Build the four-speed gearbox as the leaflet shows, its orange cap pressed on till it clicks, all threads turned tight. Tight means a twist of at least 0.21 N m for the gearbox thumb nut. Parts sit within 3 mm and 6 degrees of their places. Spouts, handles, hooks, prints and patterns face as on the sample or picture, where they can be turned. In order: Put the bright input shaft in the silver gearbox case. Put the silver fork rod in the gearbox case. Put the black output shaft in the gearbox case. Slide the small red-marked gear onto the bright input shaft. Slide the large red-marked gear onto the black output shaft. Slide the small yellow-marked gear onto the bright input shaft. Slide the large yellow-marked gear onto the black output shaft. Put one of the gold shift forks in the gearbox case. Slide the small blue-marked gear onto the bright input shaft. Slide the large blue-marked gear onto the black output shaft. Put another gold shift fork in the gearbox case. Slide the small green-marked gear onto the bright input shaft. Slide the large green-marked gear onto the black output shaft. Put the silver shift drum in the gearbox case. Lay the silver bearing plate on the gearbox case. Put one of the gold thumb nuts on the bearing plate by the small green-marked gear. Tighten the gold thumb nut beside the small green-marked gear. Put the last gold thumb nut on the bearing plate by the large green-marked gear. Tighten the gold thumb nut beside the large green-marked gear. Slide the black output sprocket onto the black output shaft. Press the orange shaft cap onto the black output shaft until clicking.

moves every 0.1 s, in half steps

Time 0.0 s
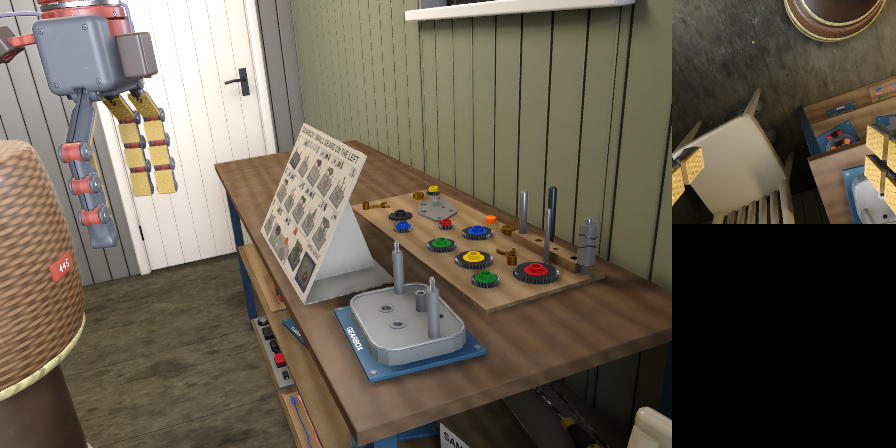C521 R447539369499600500499500600132e386394409

R498496502
B502501500
B506504500
B512508500
B518512500
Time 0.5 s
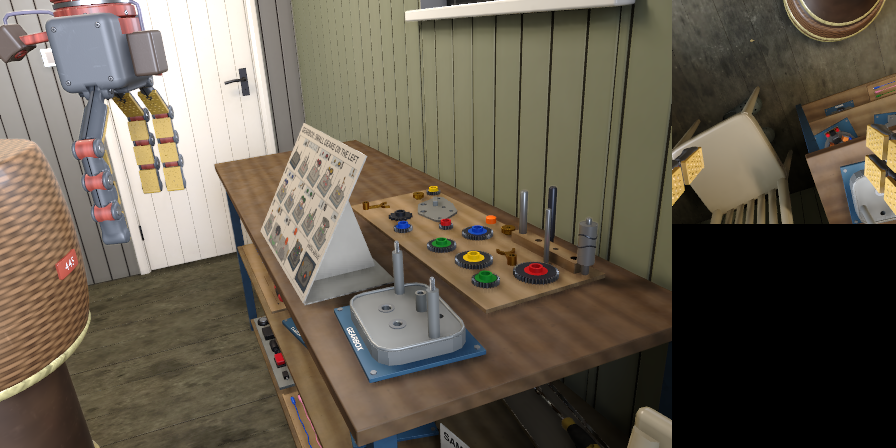C521 R450539371500600501499499600132e388394411

B523516500
B528519500
B533522500
B536524500
B538526500
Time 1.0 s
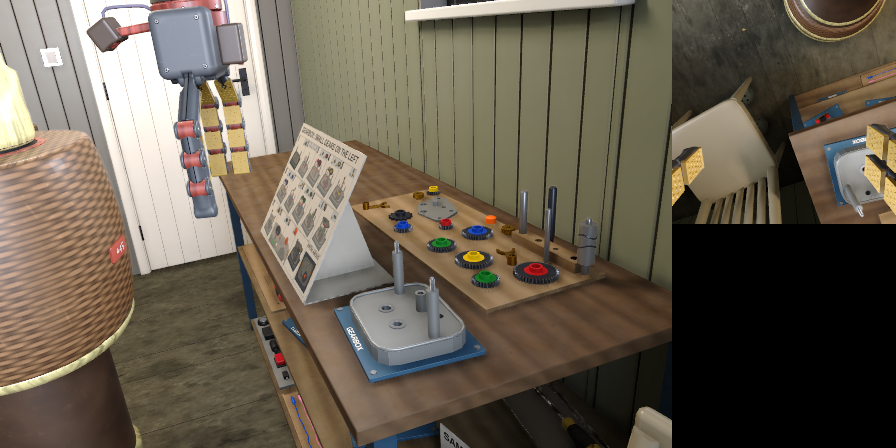C521 R467539383499600500499500600132e404394422

B539526500
B539526500
B539526500
B538526500
B535524500
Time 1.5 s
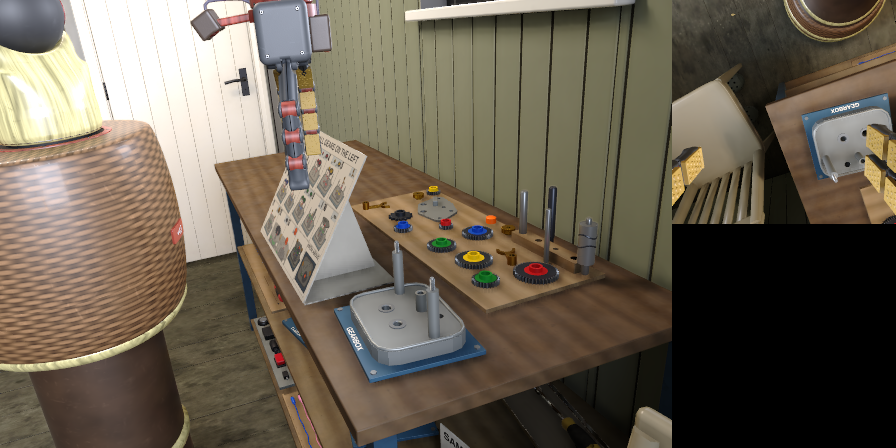C521 R488539397499600500499500600132e425394436

B531521500
B527518500
B523515500
B518512500
B511508500
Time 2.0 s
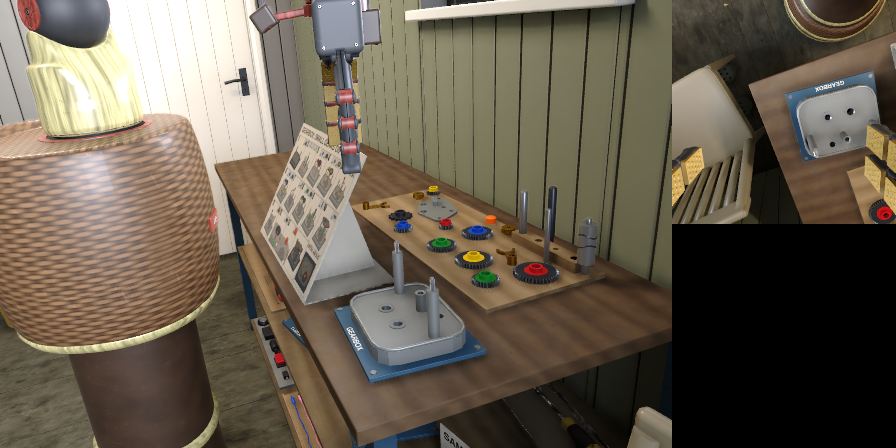C521 R500539406499600500499500600132e438394446

B505503500
hold
hold
hold
hold
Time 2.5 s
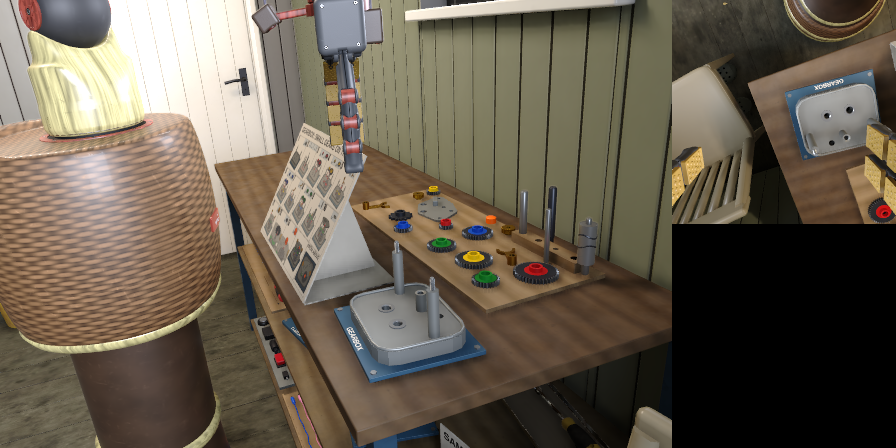C521 R500539405499600501499499600132e439394446

hold
hold
hold
hold
R496498502
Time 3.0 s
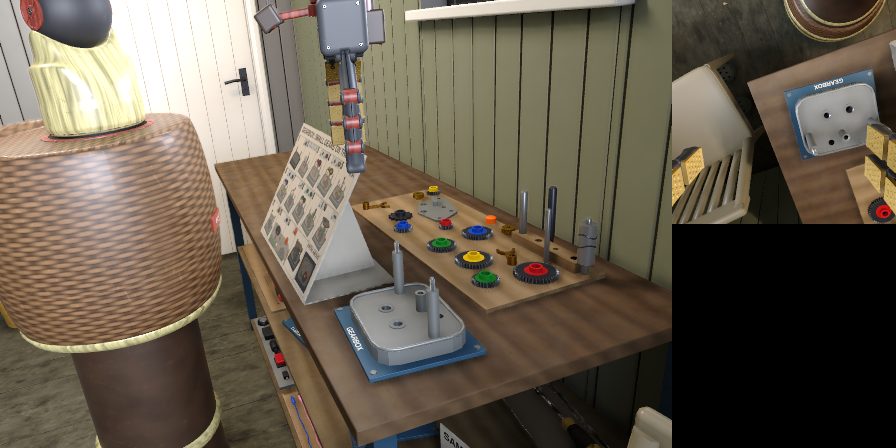C521 R501539406499600500499500600132e440394446

R498506502e506514498
R498520502e506526498
R498534504e506538498
R498542502e508546498
R498548502e510550496
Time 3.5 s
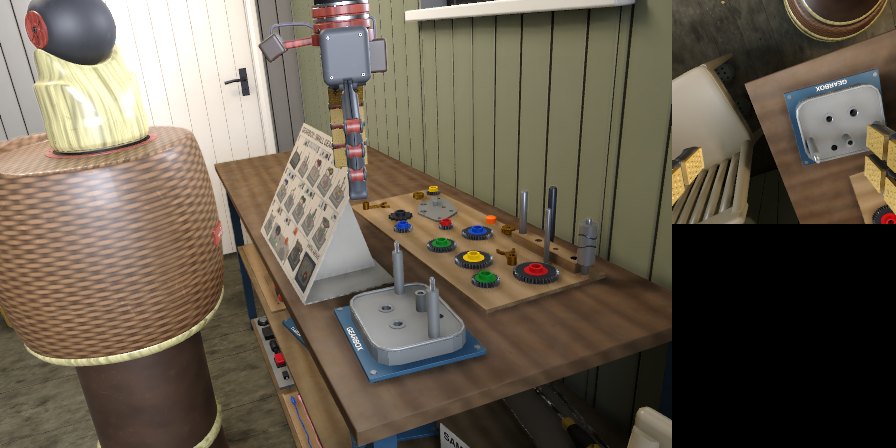C521 R501548406499600500499500600132e440401446

R498542502e508546498
R498536502e506542498
R498532502e504540500
R496534502e504542498
R498536502e506544498
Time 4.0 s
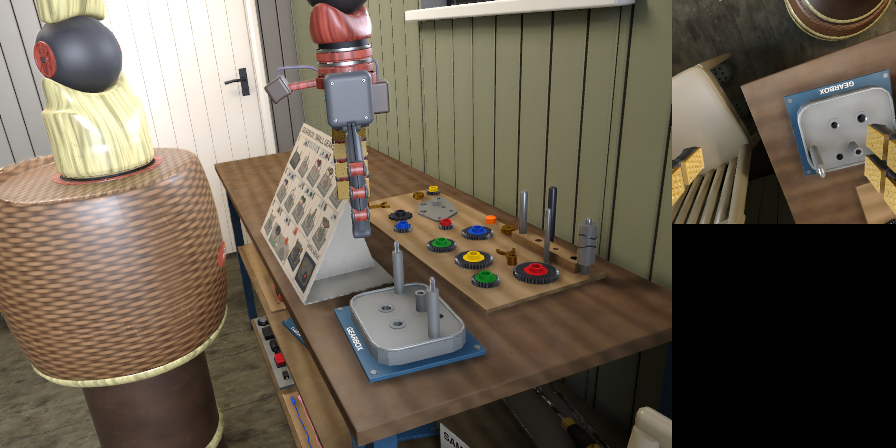C521 R501559406499600500499500600132e441412446

R498538502e506544498
R498536502e506544498
R498534502e504542500
R498534502e504542500
R496536502e504542498
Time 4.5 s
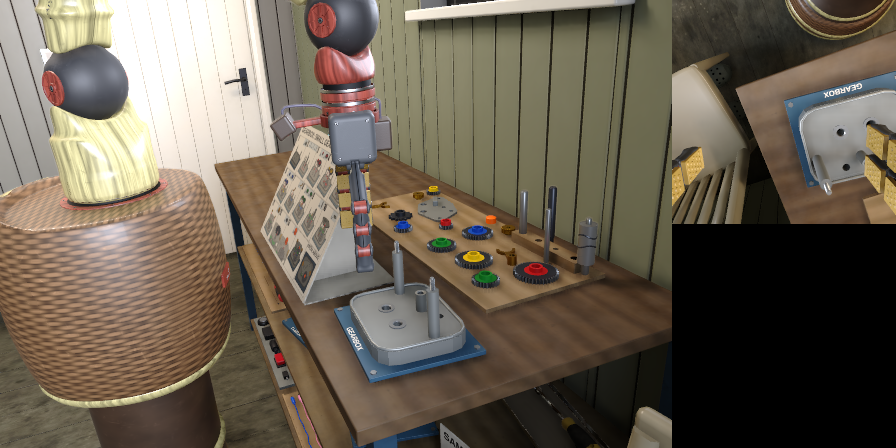C521 R501570406499600500499500600132e441423446

R498536502e506542498
R498530502e504540500
R498520502e498536502
R498508502
hold
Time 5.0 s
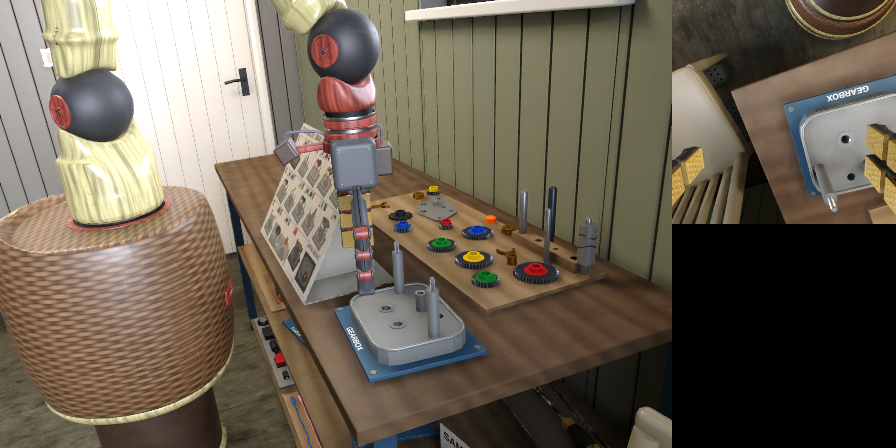C521 R501576406499600500499500600132e440432446

hold
hold
hold
R500478504
R507458512
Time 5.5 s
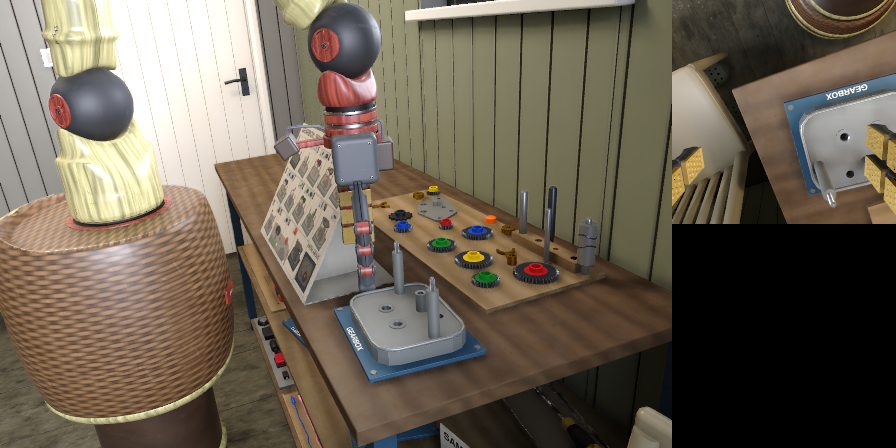C521 R501574406499600500499500600132e439431447

R526450535500502498500
R545458558
R562478575500502498500
R572496583500502498460
R572506585500502498460
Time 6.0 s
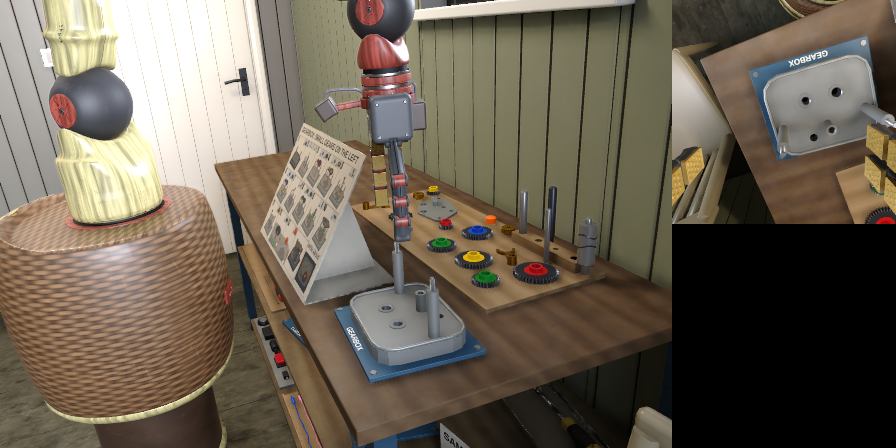C521 R517568423501600499501501600132e442429455

R572504583502502498460
R570502585502502498500
R570502585502502496460
R570504585502502496460
R572504585502502496460
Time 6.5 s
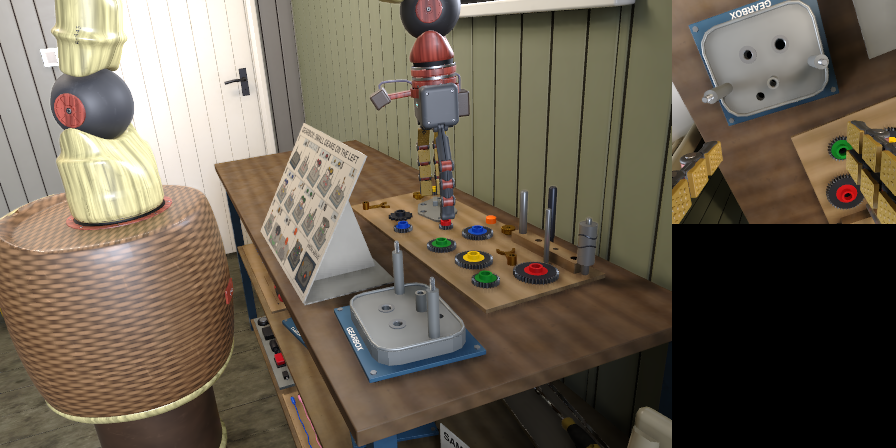C521 R536569446502600499503501600103e453434463

R572504585502502496460
R572504583502502498460
R570504583502502498460
R572504583502502496460
R572504581502502496461
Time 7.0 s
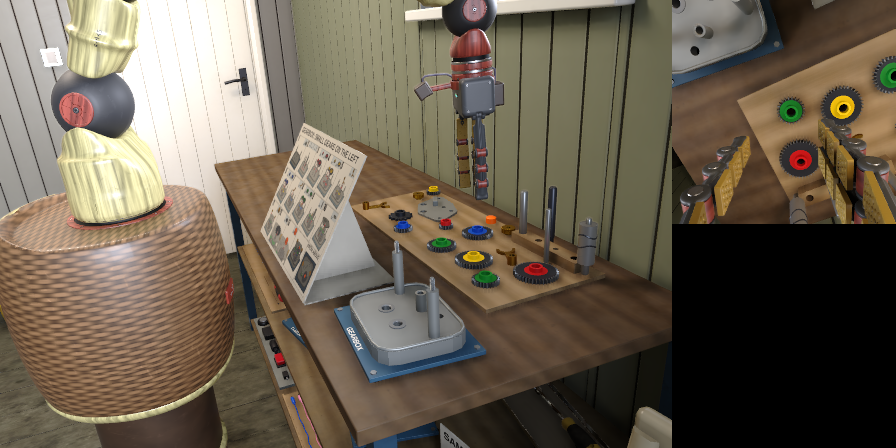C521 R557571469503600499505501600057e465441472

R572504581502502496500
R572504581
R570504581500502496500
R570504581500504496500
R570502583
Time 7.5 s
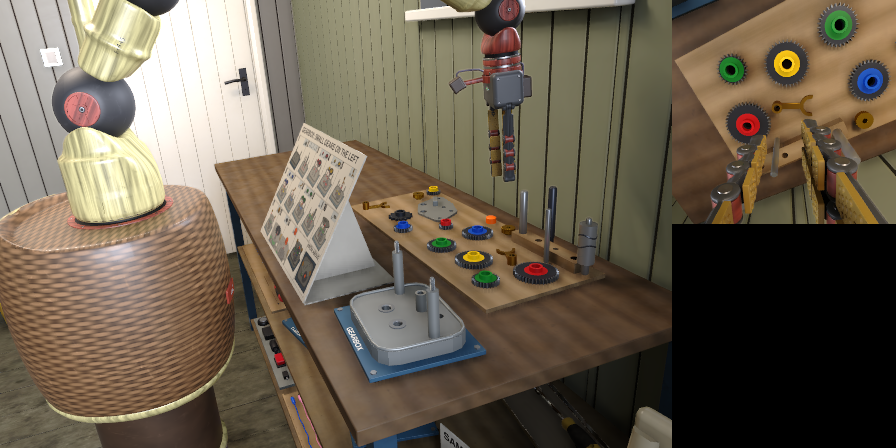C521 R576573491505600498508501600032e478452483

R572502581502502496500
R570506579
R564518571502502498500
R553532559502502498500
R532540534
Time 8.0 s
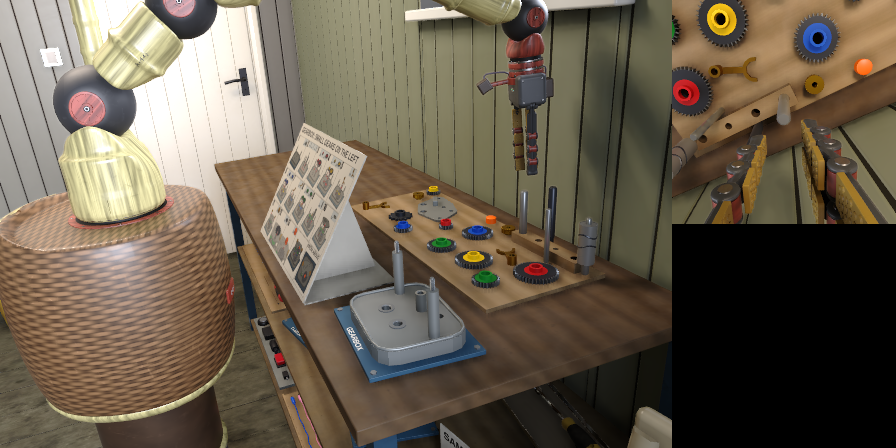C521 R594579511506600499509501600032e491470493

R513538513
R500520498
hold
R498494496
hold
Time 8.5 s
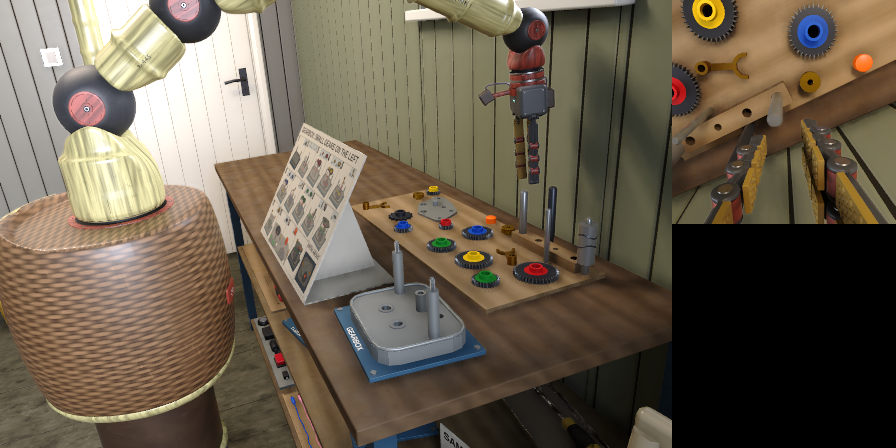C521 R595583511506600499509500600032e493474494

hold
hold
R496494496
R496492496
R496492496
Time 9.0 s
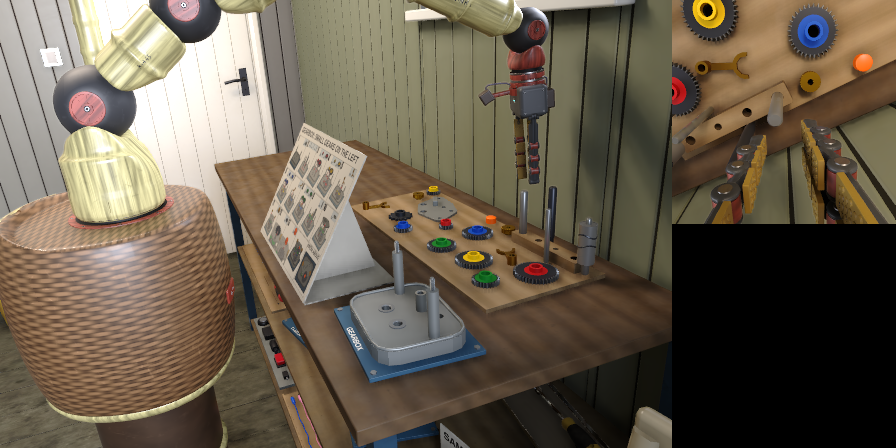C521 R595582511507600499509500600032e493474494

hold
hold
R486506493
R473514489
R475520489
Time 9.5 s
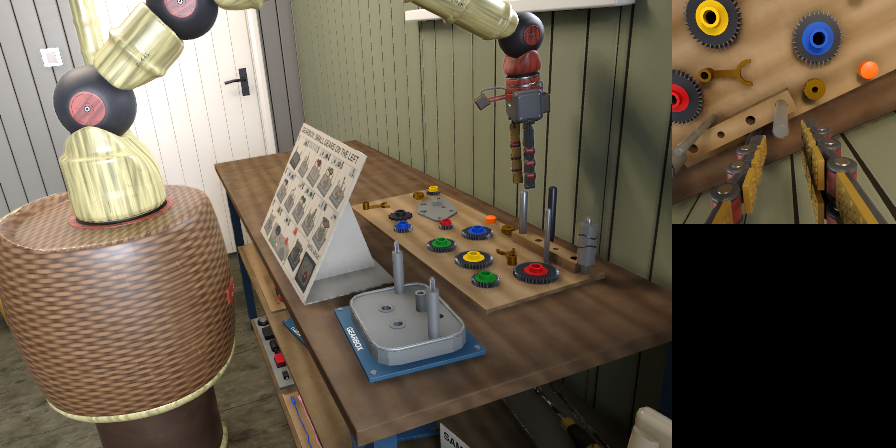C521 R591585510506600499509500600032e491472493

R486522493
R494528496
R496532498
R498528498
R498520498
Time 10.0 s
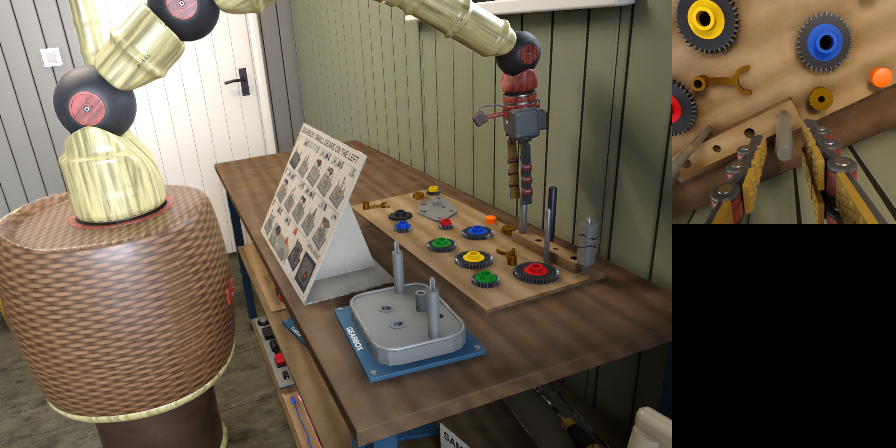C521 R591593510506600499509500600032e493475493

R498510498
hold
hold
R496494498500500500475
hold
R498496498
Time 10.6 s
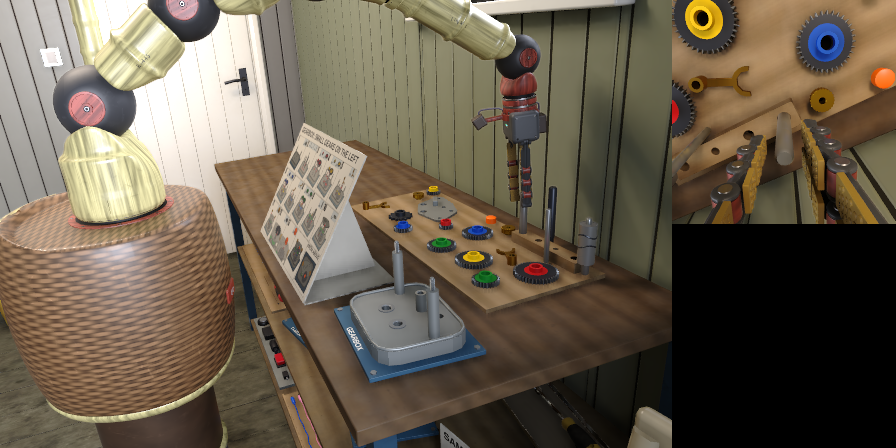C521 R591594510506600499509500600032e493476493

hold
hold
hold
hold
hold
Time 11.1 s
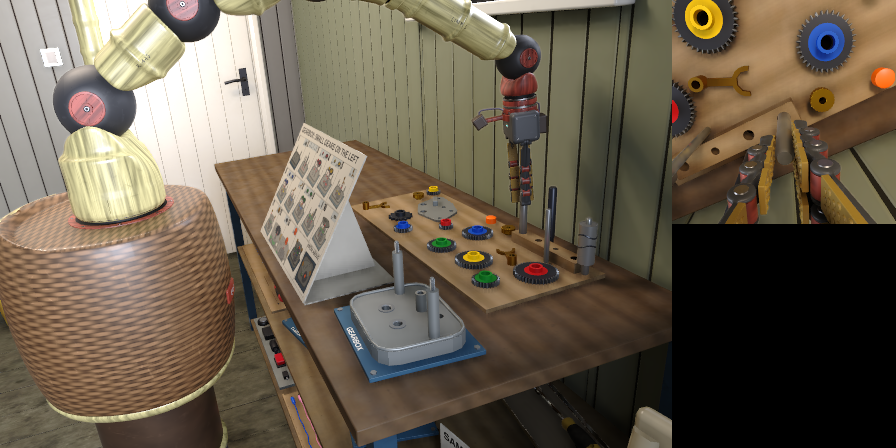C521 R591594510506600499509500600014e493476494

hold
hold
hold
hold
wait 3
R496494500
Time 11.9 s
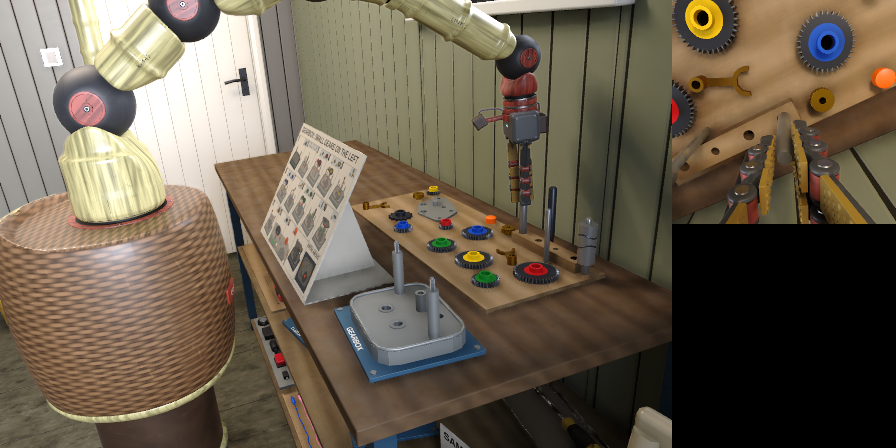C521 R591594510506600499509501600014e493477494

hold
hold
R498494498
R498492498
R498478498
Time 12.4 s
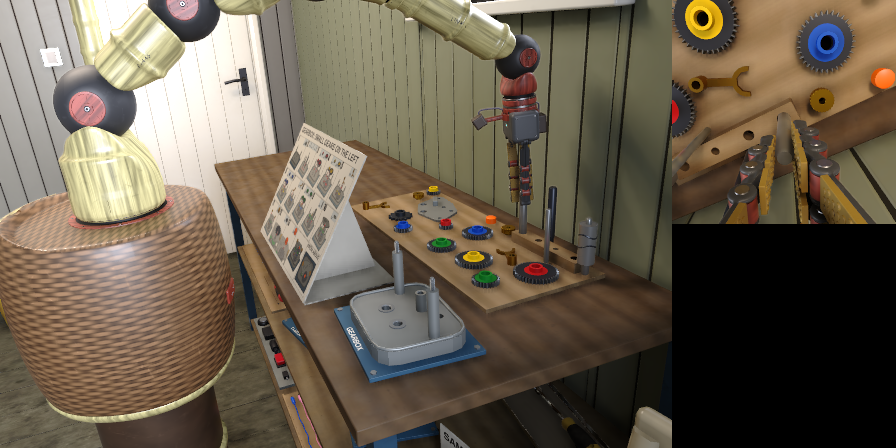C521 R591594510506600499509501600014e493476494

R498460498
R496444498
R492440494
R477434475
R462436456
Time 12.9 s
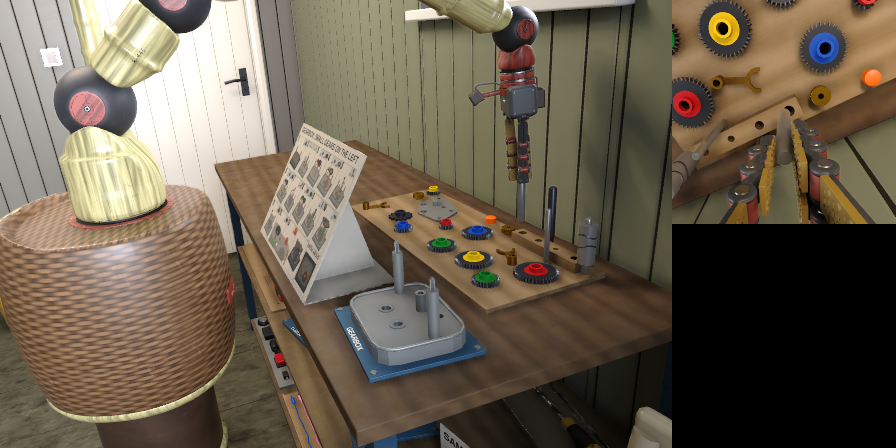C521 R588580507507600499509500600014e489467492

R445452437
R432476425
R428492419
R430492421
R430492421498500500500
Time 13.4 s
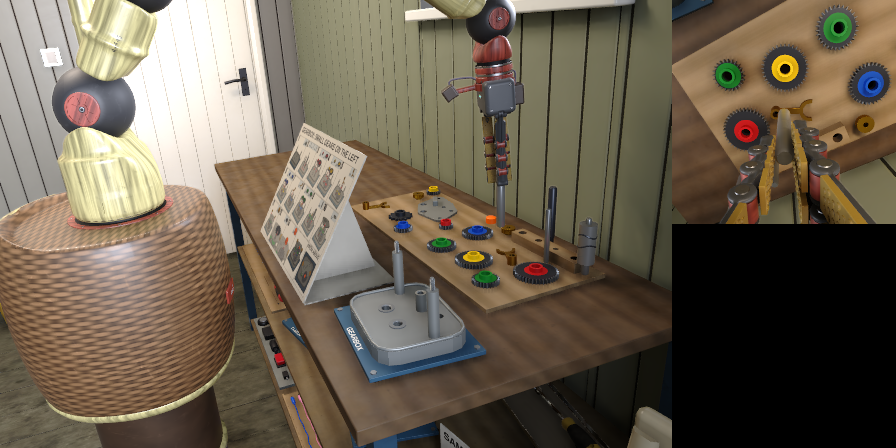C521 R570575487507600500509500600014e476451482

R428490421
R428490419
R428490419
R428492419
R430490421
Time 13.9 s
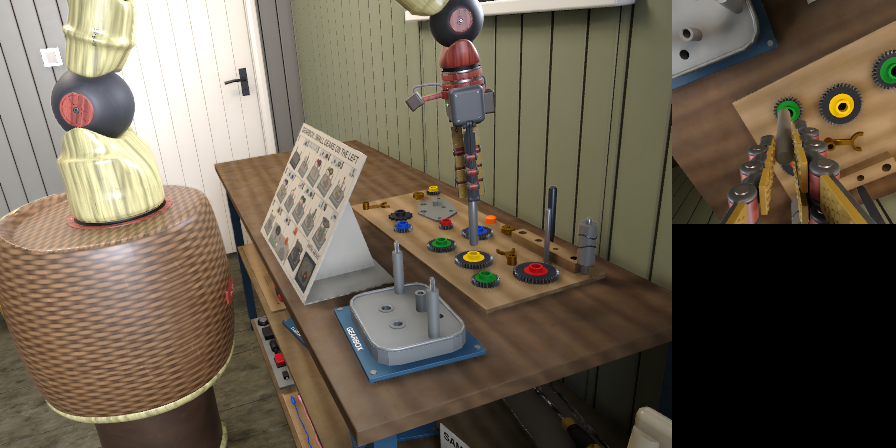C521 R551574466508600499509500600014e463440472

R426490426
R422490430
R415492438
R409492448
R404490459
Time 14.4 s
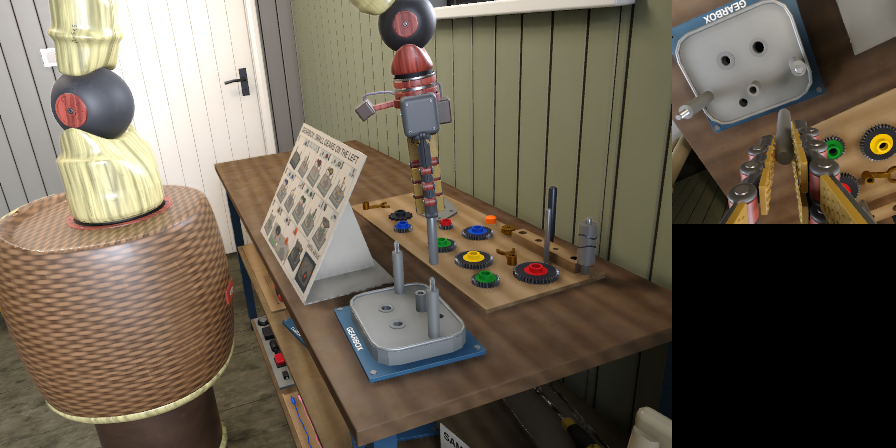C521 R529572449508600499509500600014e449432465

R400494469
R409508476498502500500
R423526482
R453536490
R480536497
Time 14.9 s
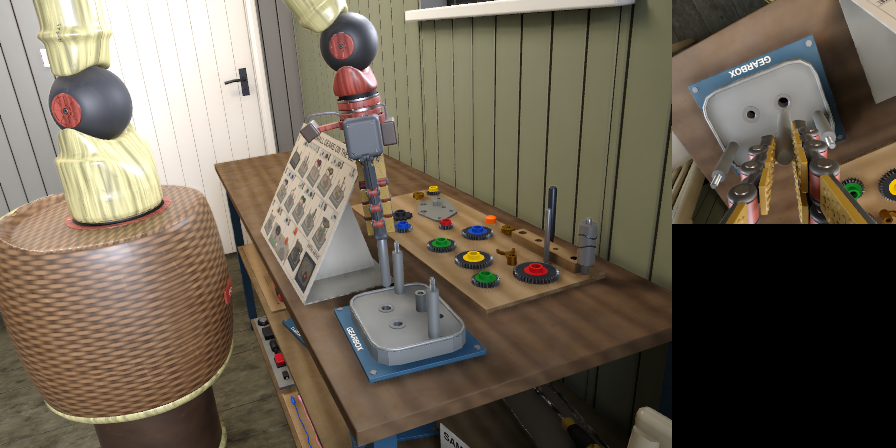C521 R510578444508600499510501599014e438429464

R496520500500500502500
hold
R496494500
hold
hold
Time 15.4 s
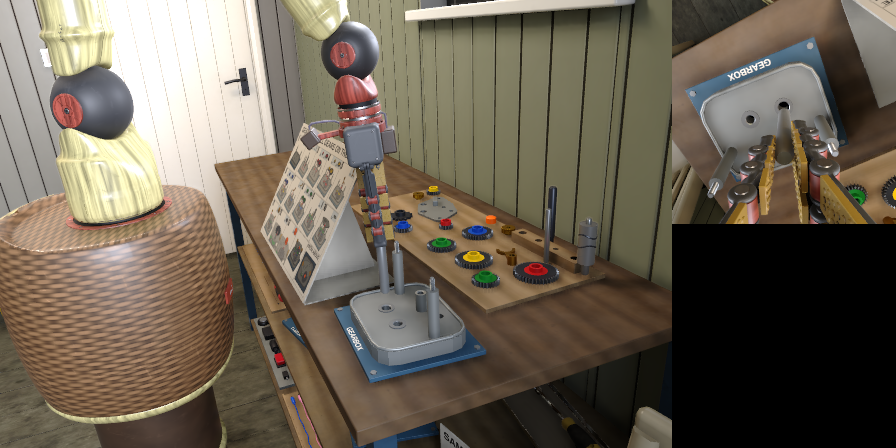C521 R509580444507600499510501600014e440430463

hold
hold
R500498502
hold
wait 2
R498498500
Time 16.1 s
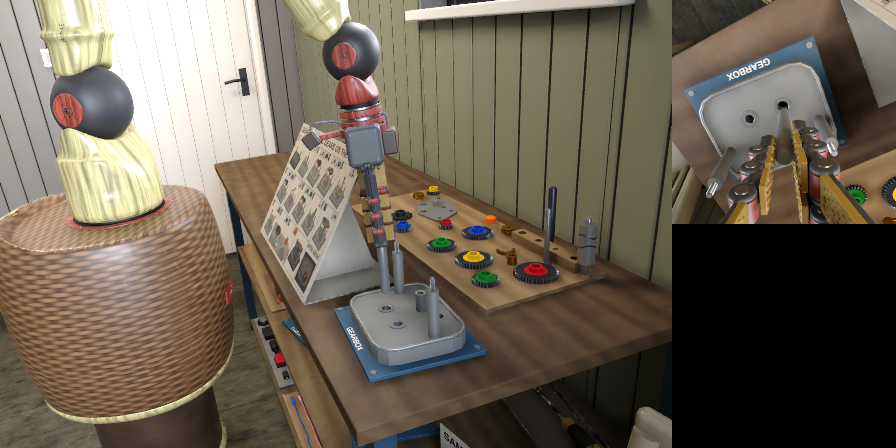C521 R510580444507600499510501599014e440430463

R498502498
R498506498
R500508498500500502500
R500508500
R498508500
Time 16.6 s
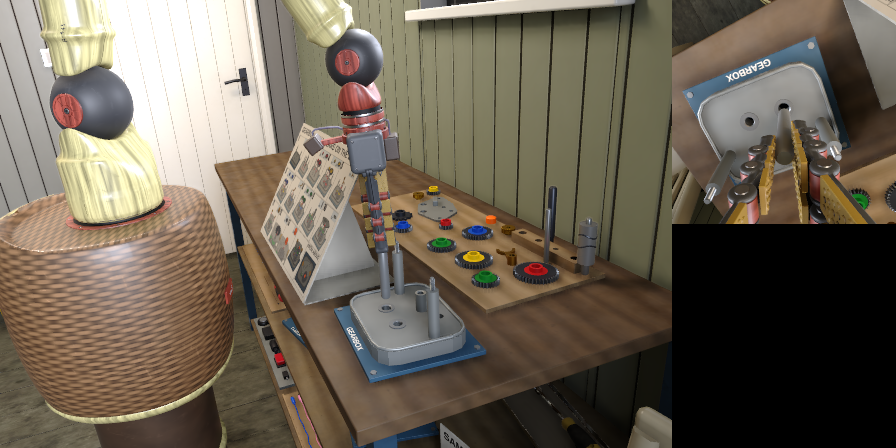C521 R510583444506600499510501599014e443431462

R498506500
R498506498
R498506498502500502500
R498508498
R500508498500500500500
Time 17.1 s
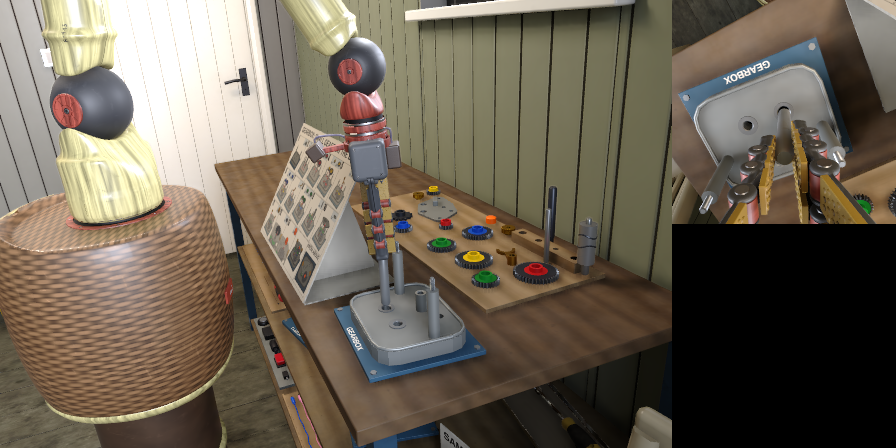C521 R510586443505600500510500600014e445433461

R498508500
R498506502
R498506500
R498508500
R498508500
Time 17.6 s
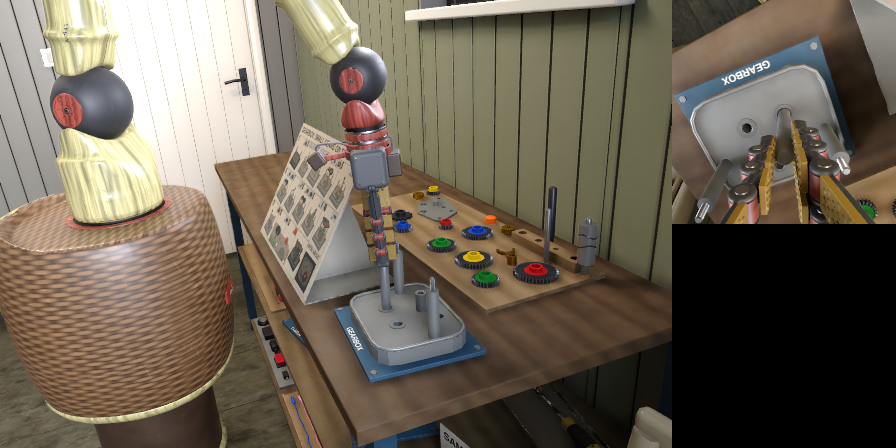C521 R510589443505600499510500600014e447435461

R498508500
R498508500
R498508500
R498506500
R498506500
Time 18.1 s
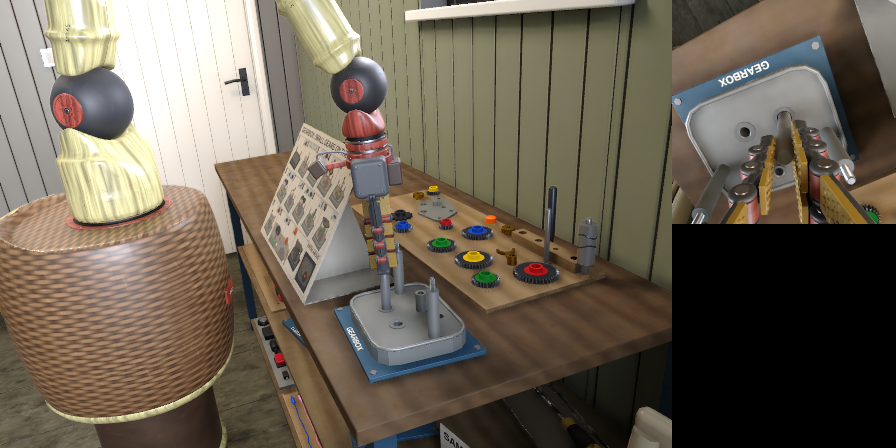C521 R510592443505600499510500600014e449436460

R498506500
R498508500
R498504500
R498496500
hold
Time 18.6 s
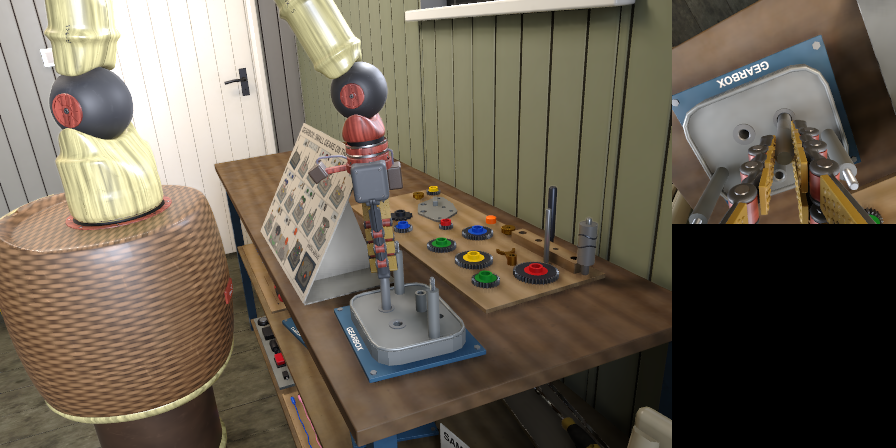C521 R510594443505600499510500600014e450437460

hold
hold
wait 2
R498498500500500500510
R498498500500500500509
hold
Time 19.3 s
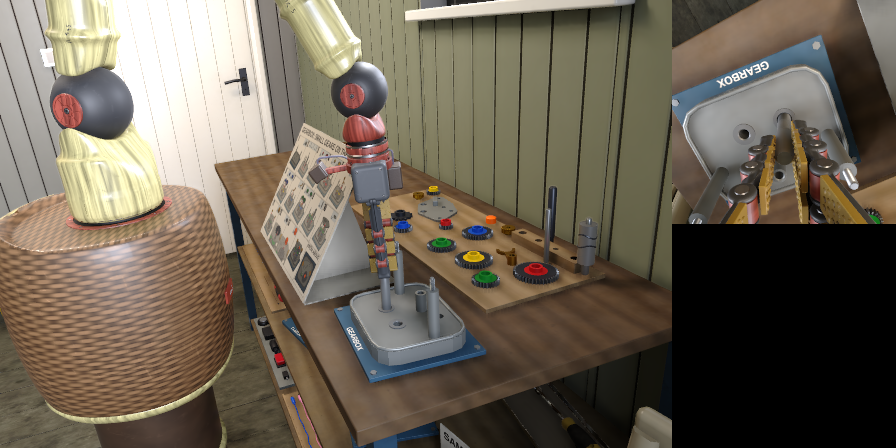C521 R510594443505600499510500600015e450437460

hold
R498496500
hold
R498492500
R498478500
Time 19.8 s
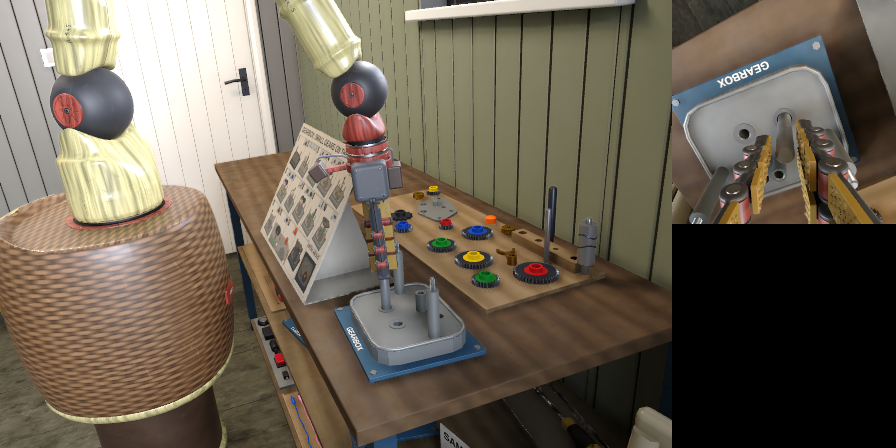C521 R510593443505600499510500600023e450437460

R498456500
R500430502
R508416508
R537426520500500502500
R568448535500500504500
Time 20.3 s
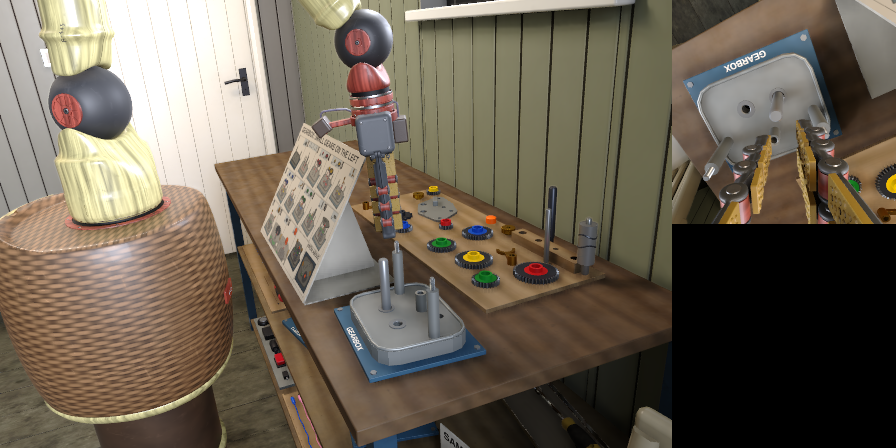C521 R515575446505600499510500600023e442430464

R590474544
R598490545502500502503
R594496547502500502500
R594494547
R592496548
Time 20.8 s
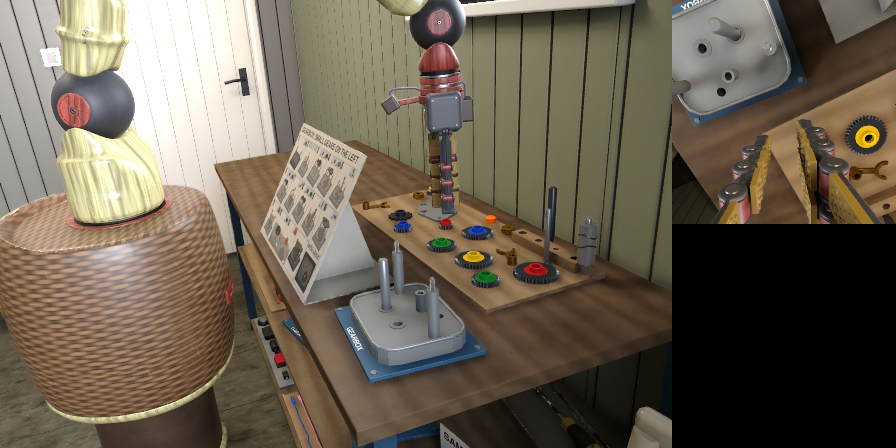C521 R542573459502600499510500599026e457437468

R594496545500500500500
R596496545
R596496545502498500500
R594498545
R594496545
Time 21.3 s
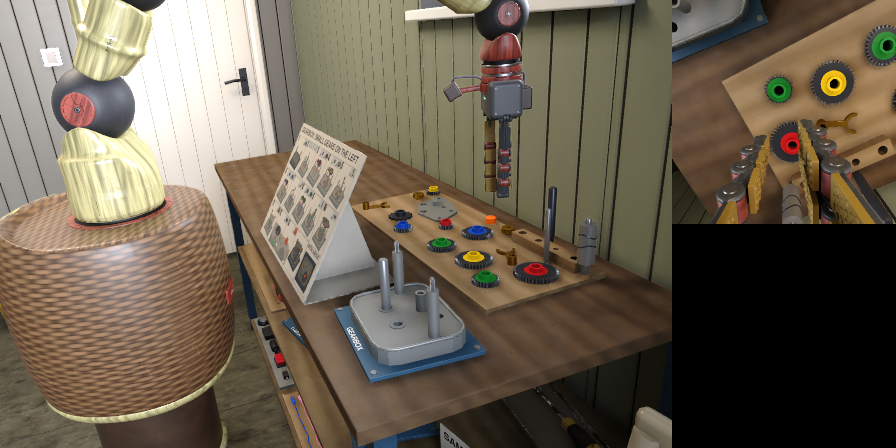C521 R569574471500600500509500600026e475450473

R594496545
R594498545500500500500
R586512540
R572528535
R543538520502500498500
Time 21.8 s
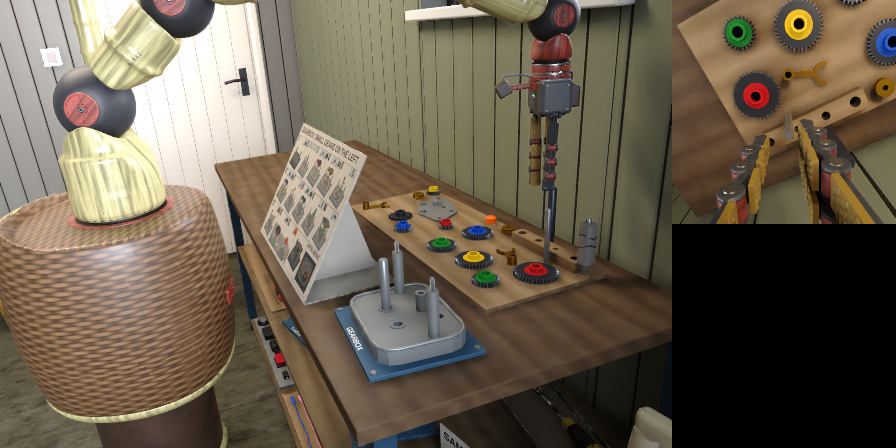C521 R592578483499600499509501600026e492470479

R516536505
R500520498
hold
hold
hold
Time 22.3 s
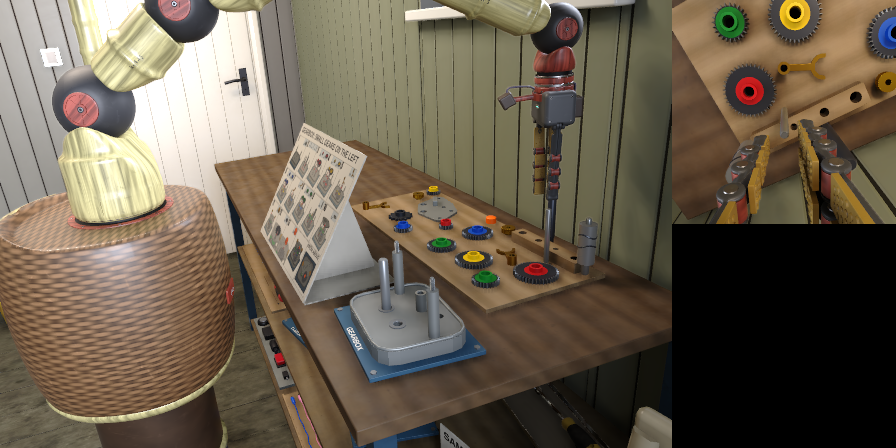C521 R593582483500600500509500600026e494474480

hold
hold
R496496496
hold
R496496496
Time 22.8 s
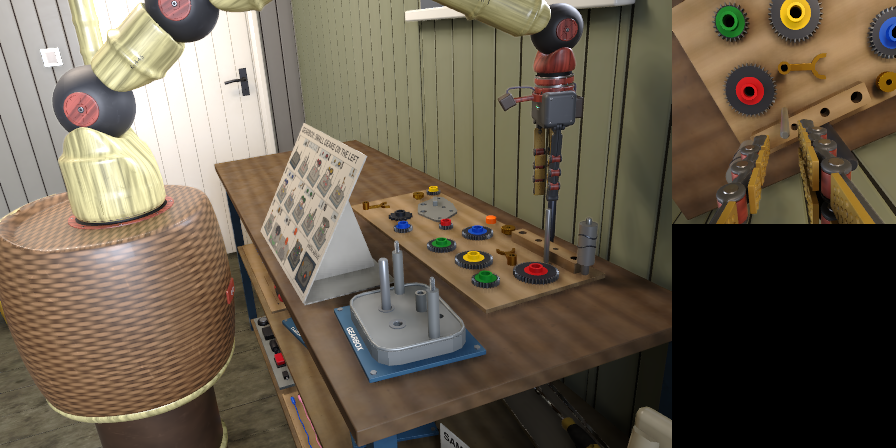C521 R593582483500600500509500600026e494474479

hold
hold
R498510500
R498522500500500502500
R496530500
R498526500
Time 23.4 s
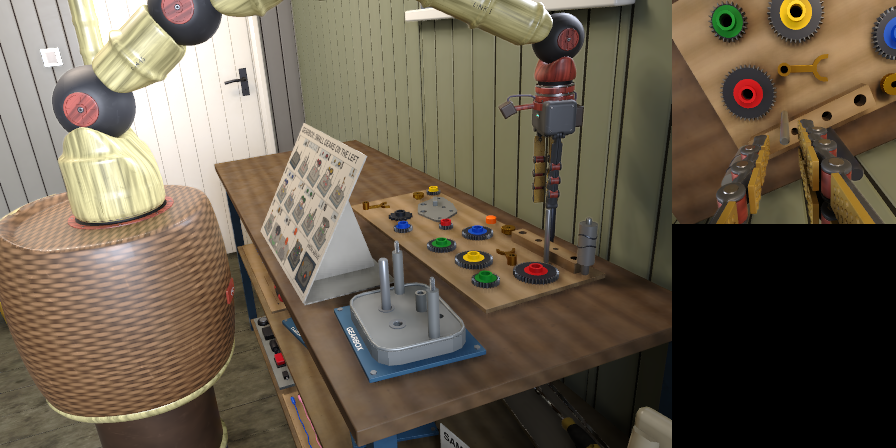C521 R593587483499600500509500600026e495477480

R496526498
R496526498
R498524498
R498520498
R498512498
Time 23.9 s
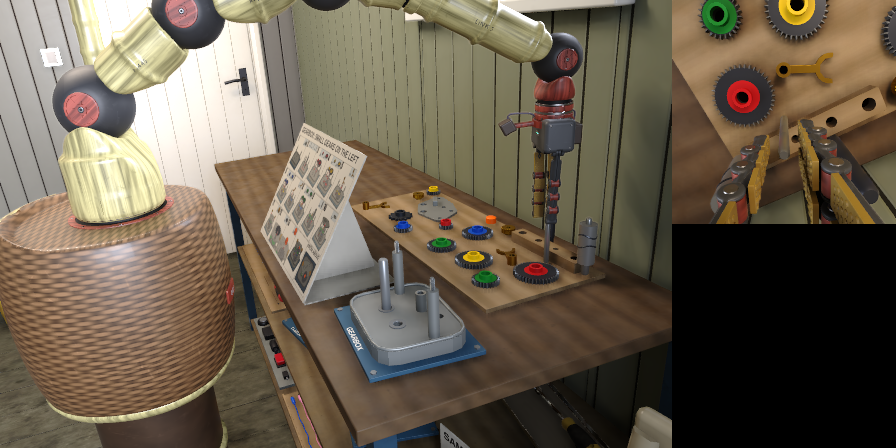C521 R593594483499600500509500600026e497481480

hold
hold
R496494498500500498474
hold
R498496498
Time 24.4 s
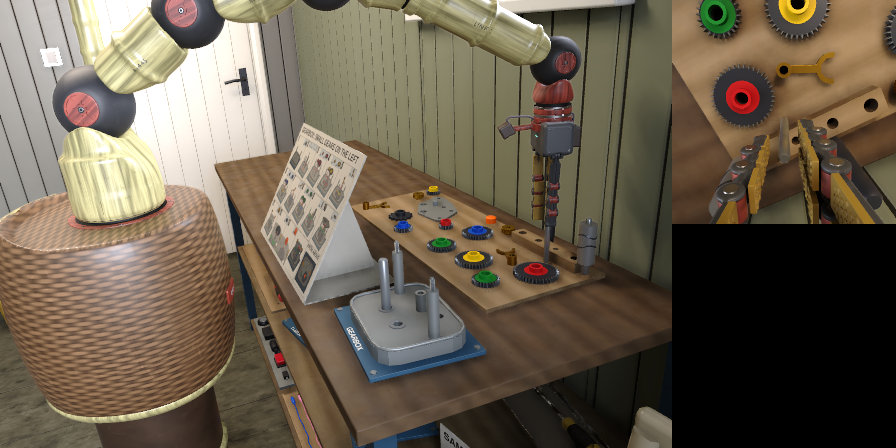C521 R593595483500600500509500600026e497481480

hold
hold
hold
hold
hold
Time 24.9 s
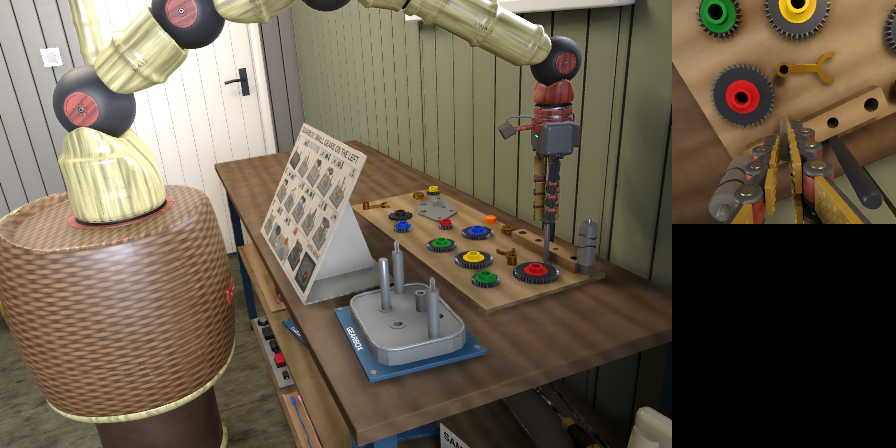C521 R593595483500600500509500600007e497481480

hold
hold
hold
hold
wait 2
R496494498
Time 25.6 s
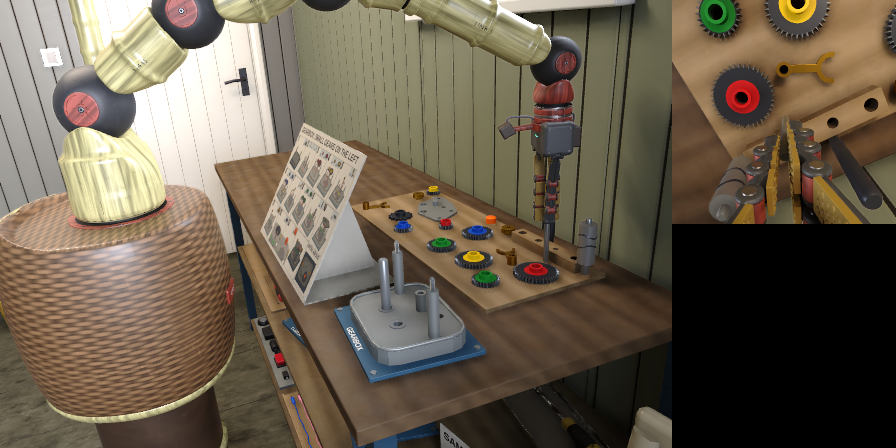C521 R593595483500600500509500600006e497481480

hold
hold
hold
R498478498
R498458498
R498440498
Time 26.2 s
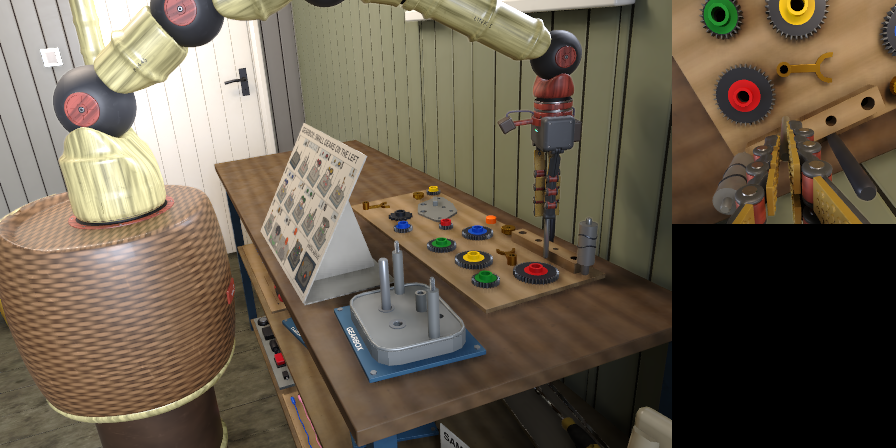C521 R593591483500600500509500600006e496478480

R492436496
R473434483
R450434468
R426454452
R409478442
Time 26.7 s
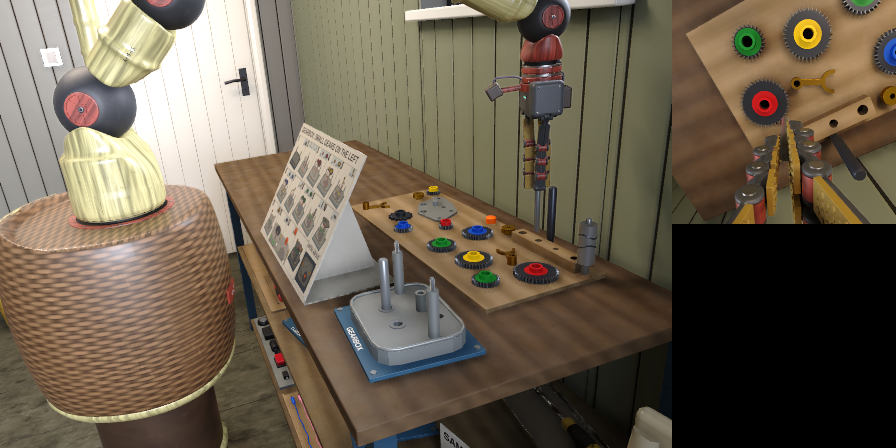C521 R584576477501600500509500600006e486462477

R403494439
R405494439
R405496439
R405496439
R403494439
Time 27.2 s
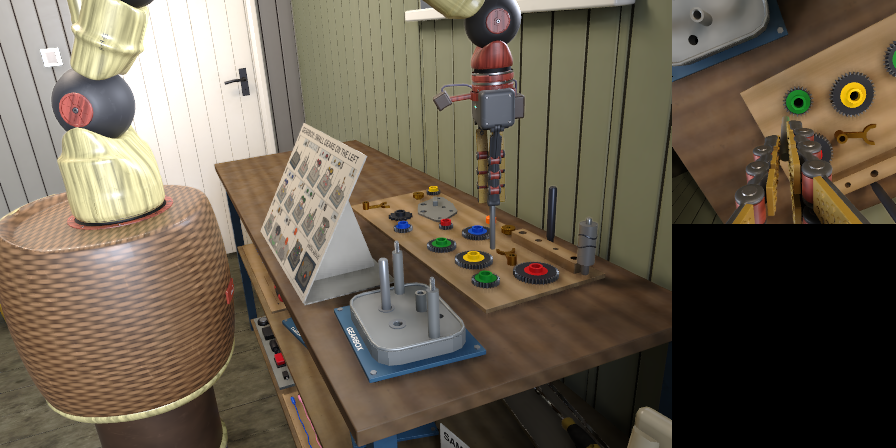C521 R558575461501600500509500600006e470446469

R403494439
R405494439
R405494441
R407494442
R415498448498498502500
